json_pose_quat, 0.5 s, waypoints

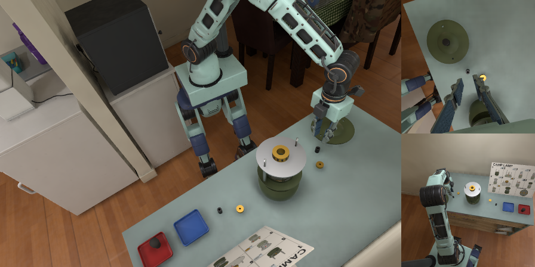R 488 246 971, 1 -1 -100, 99 17 0, 30. Base. Camera 878 -192 1706, -63 7 -77, 34 92 -20
{"arm": {"position": [0.488, 0.246, 0.971], "rotation": [0.005, 0.645, 0.765, -0.002], "gripper": 0.030}, "base": [0.000, 0.000, 0.000]}

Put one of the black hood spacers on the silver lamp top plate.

{"arm": {"position": [0.488, 0.251, 0.883], "rotation": [0.006, 0.644, 0.765, 0.001]}}
